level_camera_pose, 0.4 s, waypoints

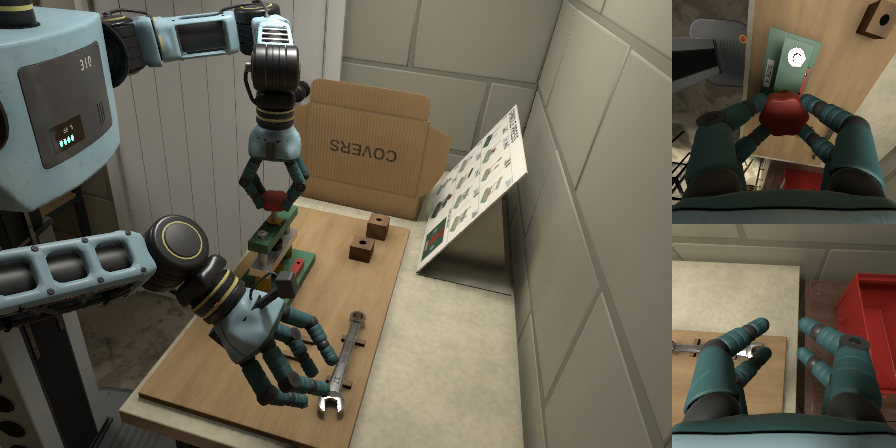R 6 450 383, 75 65 -16, -20 0 -98, 29, tips 19 -22 131, 19 23 131, -19 23 131, -19 -23 131. L -78 399 724, 0 100 0, 100 0 -4, 30, tips 19 23 130, 19 -23 131, -19 -22 130, -19 22 130. Base. Camera 1443, 4 52 85, 100 -7 0
R501613346575565484480500402029t500500500i500500500m500500500r500500500 L480600431500600500600500496030t500500500i500500500m500500500r500500500 B500500500

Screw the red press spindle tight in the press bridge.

R501613346575565484480500402030 L481600431500600499537499407016t500487496i500521492m500521492r500479492
